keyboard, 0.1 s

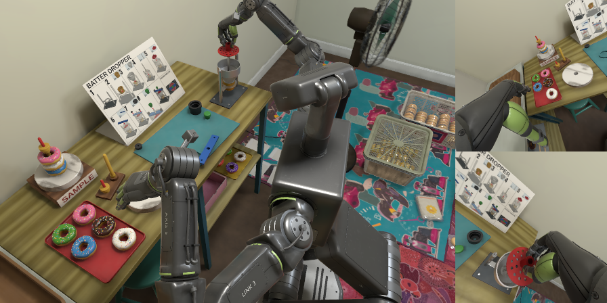R -9 724 1262, 1 100 0, -86 1 51, 16, tips 15 30 125, 21 62 126, 4 60 125, -12 54 122, -27 56 110. L -194 676 453, 0 100 0, 95 0 -30, 96, tips 15 12 123, 21 -106 124, 4 -106 125, -13 -107 122, -28 -104 102. Base. Camera 1791, -1 74 67, 100 1 0

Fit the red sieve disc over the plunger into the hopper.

R> f4 j1 x14
